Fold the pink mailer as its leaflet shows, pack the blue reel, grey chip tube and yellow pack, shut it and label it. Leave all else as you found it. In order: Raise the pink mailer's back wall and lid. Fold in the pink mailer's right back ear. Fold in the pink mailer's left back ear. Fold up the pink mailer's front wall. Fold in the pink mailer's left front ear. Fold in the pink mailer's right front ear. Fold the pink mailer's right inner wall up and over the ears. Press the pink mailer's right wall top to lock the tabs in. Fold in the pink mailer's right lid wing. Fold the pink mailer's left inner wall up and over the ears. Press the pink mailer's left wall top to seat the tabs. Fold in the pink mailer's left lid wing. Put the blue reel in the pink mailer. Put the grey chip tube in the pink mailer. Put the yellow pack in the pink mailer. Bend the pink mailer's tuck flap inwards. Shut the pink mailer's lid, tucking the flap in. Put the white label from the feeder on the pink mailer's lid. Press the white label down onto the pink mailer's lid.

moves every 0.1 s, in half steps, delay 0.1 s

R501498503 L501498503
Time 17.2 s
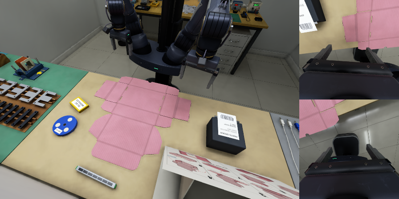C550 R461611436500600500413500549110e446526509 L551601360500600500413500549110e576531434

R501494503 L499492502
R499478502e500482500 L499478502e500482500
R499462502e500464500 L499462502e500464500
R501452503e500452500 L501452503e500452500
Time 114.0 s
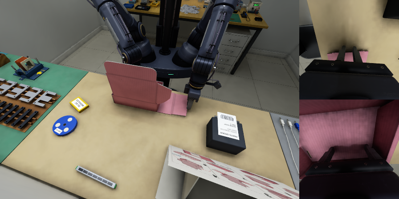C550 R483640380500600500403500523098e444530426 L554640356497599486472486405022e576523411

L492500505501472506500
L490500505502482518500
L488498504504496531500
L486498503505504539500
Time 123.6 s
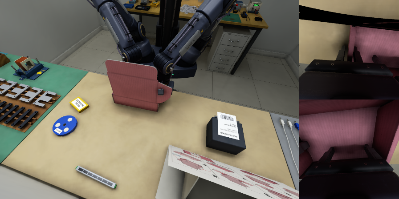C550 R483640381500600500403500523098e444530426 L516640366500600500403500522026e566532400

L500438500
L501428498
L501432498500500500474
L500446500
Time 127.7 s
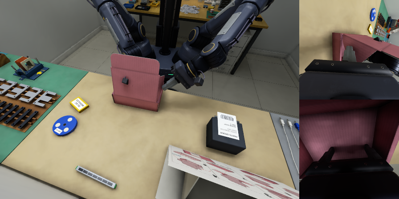C550 R483640380500600500403500523098e444530426 L516608358429570494430431516000e606529410

L437488490482486498500
L439492472482488498500
L447496461483488496500
L460502455486490496500
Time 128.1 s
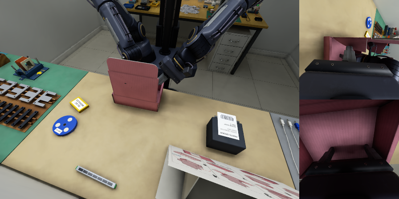C550 R483640380500600500403500523098e444530426 L505606357432570478427434517000e598525412

L471504460489492495500
L493504486
L509500515501500498500
L527496546507506497500
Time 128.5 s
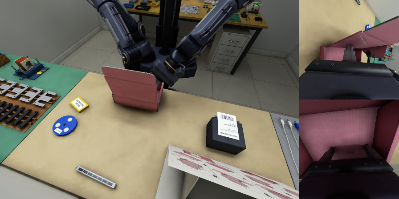C550 R483640380500600500403500523098e444530426 L500606351435570470424437517000e590524410

L535496563509508494500
L539496568512510486500
L537498567513512480500
L532500554514512478500
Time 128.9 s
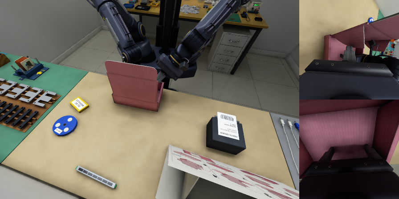C550 R483640380500600500403500523098e444530426 L506606362437574477422440517000e594521417

L527502539512510482500
L516500520508506488500
hold
hold
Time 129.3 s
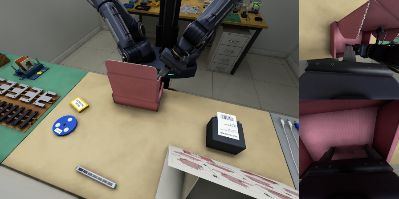C550 R483640380500600500403500523098e444530426 L512606370446583486417448519000e595519423

hold
hold
L498502499
hold
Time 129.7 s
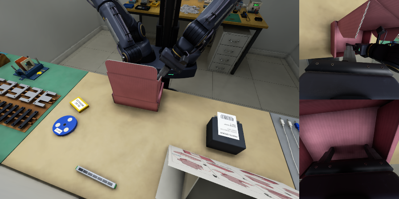C550 R483640380500600500403500523098e444530426 L512605371446583487416449519000e595519423

L498502499
L498502499
hold
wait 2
R499520502e496506481 L500492500e505494496
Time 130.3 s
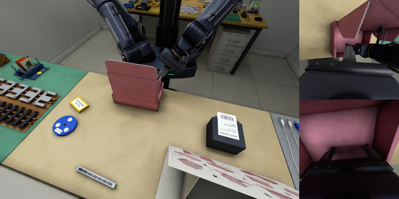C550 R483640380500600500403500523098e444530426 L511606370446583487416448519000e594519423

R499506502e496492481 L500476500e505478496
R499484502e498472484 L500460500e503462499
R499460502e501458496 L500448500e501454503
R501444503e499450504 L501444503e502452504
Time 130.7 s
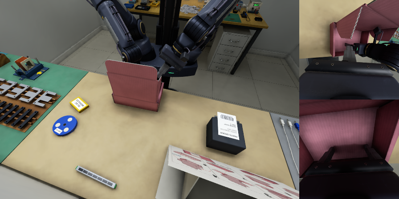C550 R483638380500600500403500523098e444528424 L511600370446583487416448518000e595515423

R501446503e501452503 L499446504e501454503
R500454500e501456498 L501454503e500456500
R500460500e501460496 L501462503e498458496
R502458501e499458497 L502460501e501456496
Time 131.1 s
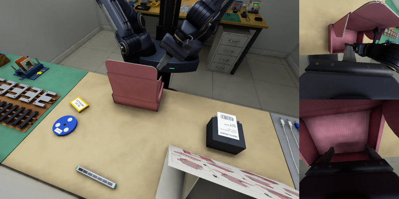C550 R483628380500600500403500523098e444518425 L511590370446583487416448519000e595506424

R501456503e499456497 L501458503e499456497
R501460503e501458496 L501460503e499456494
R499474502e500468488 L501474503e497464491
hold
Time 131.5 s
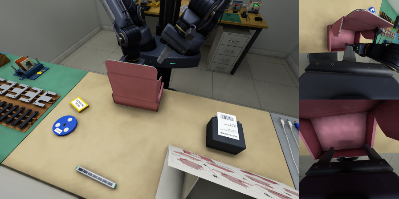C550 R483619380500600500403500524098e444509425 L511582370446583487416448519000e595497423

hold
hold
hold
hold
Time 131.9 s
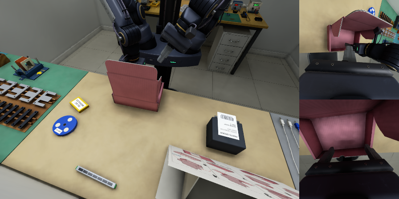C550 R482619380500600500403500524098e444507423 L511581370446583487416449519000e595494422

R505488515 L507516507501502496500
R502478530 L515536514500502488500
R477474542497500501500 L527562525504502479500
R445476548494500501500 L537580531506504473500
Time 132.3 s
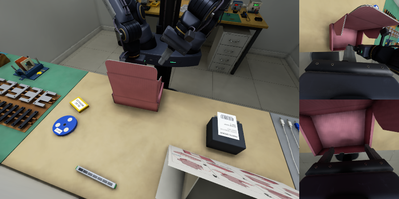C550 R483616384500600500403500523098e444506426 L513586372450586488414453519000e594494422

R418482549494500501500 L545594534506504468500
R402486544494500501512 L551598536506504466540
R396492520494500501500 L563580524507504464500
R393494495492498502500 L579556511508504462500
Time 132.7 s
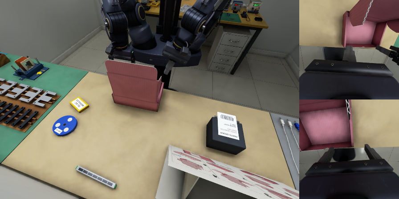C550 R466613393499600495403500523099e440500443 L523605378470595493406472520000e587495417

R401494464492498502500 L592524491507504464500
R411496442493500503500 L594498480506504468500
R420498424493500503500 L578488479505504474500
R427498419493500503500 L555488486504502483500
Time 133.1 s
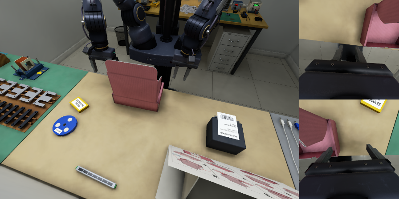C550 R446612384499600490403501523110e436500448 L541609376494600498403494522040e584496416

R430498414492500505500e467538459 L529494492502500489500
R436500411491500503500 L511496498
R440502406492500502500
R442502405492500502500
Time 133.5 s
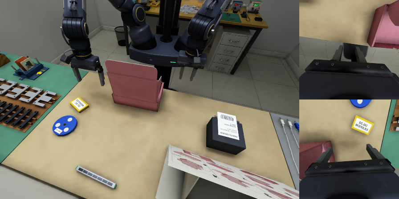C550 R431612366497599485403500522110e430507440 L546608374500600500403500522040e584495416

R445502405492500502500
R446502403491500503500
R445502402491500503500
R446502403
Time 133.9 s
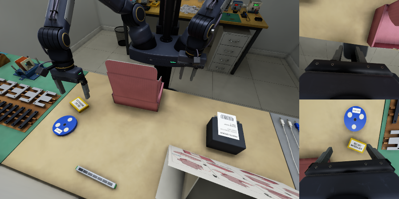C550 R419613346496598480403501522110e425517429 L546608374500600500403500522040e584495416

R446508403492500502500
R451520411492500502500
R466548439493500503500
R483574467
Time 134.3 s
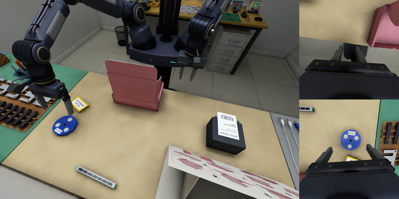C550 R408617328495597476403501522110e424531416 L546608374500600500403500522040e584495416

R498572489e491550480
R501550498
R503524502
hold
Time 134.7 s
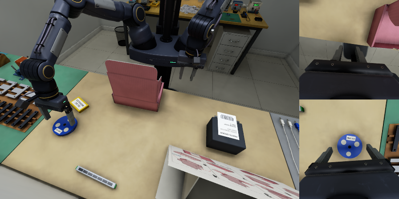C550 R407630325495597475403500522110e422542411 L546608374500600500403500522040e584495416

hold
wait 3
L502500504
L504498505
hold
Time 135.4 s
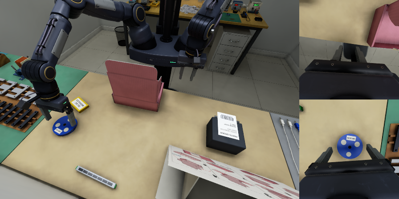C550 R407630325494597475402500522110e422542411 L546608374500600500403500522040e584495416

hold
hold
R499508502
R498518503
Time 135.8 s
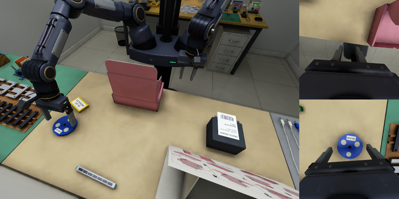C550 R407630325494597475403500522110e422542411 L546608375500600500403500522040e585495417

R498530503
R501534503
R501532503
R501524503
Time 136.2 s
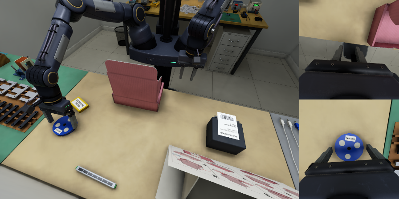C550 R407637325494597475402500522110e422545410 L546608374500600500403500522040e585495417

R503514502
hold
R502498501
R502498501500500500497
R502498501
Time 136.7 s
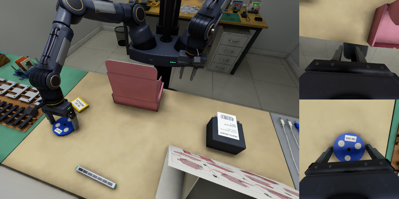C550 R407639325494597475402500522110e422547409 L546608375500600500403500522040e585495417

hold
hold
R501496503500500500497
hold
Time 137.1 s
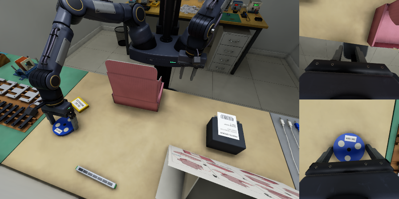C550 R407639325494597475403500522107e422547409 L546608375500600500403500522040e585495417

R502498501499500502497
R502498501
R502498501500500500497
hold
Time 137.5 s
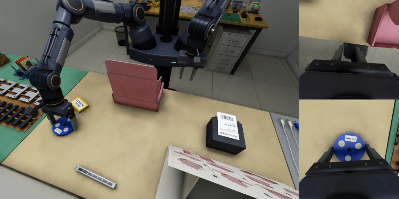C550 R407639325494597475402500522101e422547409 L546608375500600500403500522040e585495417

R502498501498500499497
hold
hold
R501480503
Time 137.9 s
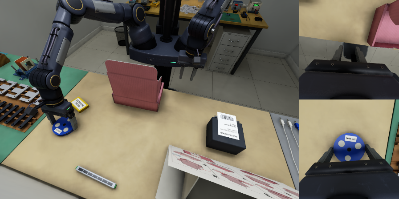C550 R407639325494596474403500522099e422547410 L546608375500600500403500522040e585495417

R502458504
R502426501
R504404505
R512398518
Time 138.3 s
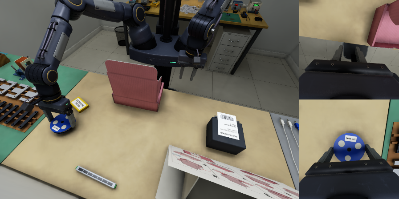C550 R407632325494596474403500522099e422542411 L546608374500600500403500522040e585495417

R524408540
R539438568
R553470592e501424568
R558490602
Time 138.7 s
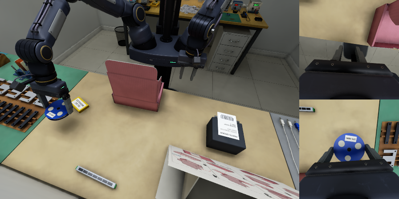C550 R411614332494596474402500522099e424527420 L546608374500600500403500522040e585495417

R560494601
R559494603
R559494603
R562494603
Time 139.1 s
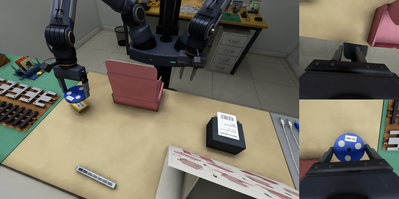C550 R423613353494596474403500522099e427513434 L546608375500600500403500522040e585495416

R563494601
R566496596
R572496595
R579498587
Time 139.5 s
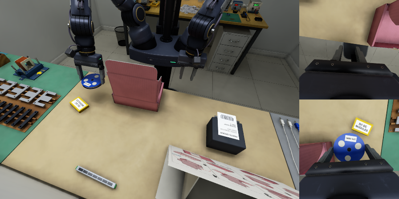C550 R435612373494596474403500522099e434502446 L546608375500600500403500522040e585495416

R585500582
R593502566
R601502547e519492496
R605504507e510504459
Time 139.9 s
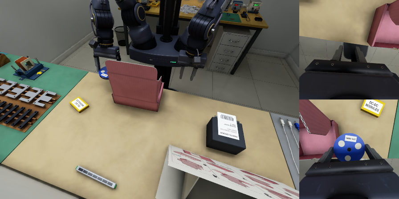C550 R452612389494596474403500522099e441496453 L546608375500600500403500522040e585495416

R605506471e511516424
R599506443e519524405
R594506430e524528401
R580512421e528536402
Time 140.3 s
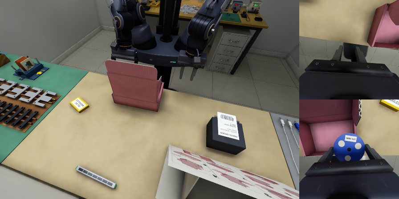C550 R473613385494597474402500522099e444498441 L546608374500600500403500522040e584495416

R569526421
R545558441500500500500
R521586471
R505592492
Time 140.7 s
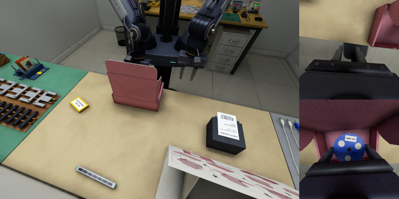C550 R487619370494597475403500522099e450506421 L546608374500600500403500522040e585495416

R500578500
R499554502
R501540503
R499518502
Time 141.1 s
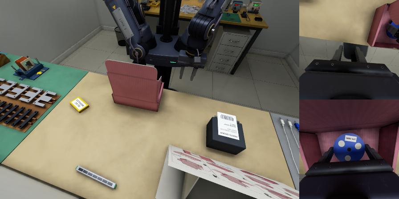C550 R488636369494597475402500522099e456514409 L546608374500600500403500522040e585495417

hold
R499498502
hold
R501500503500500500511
hold
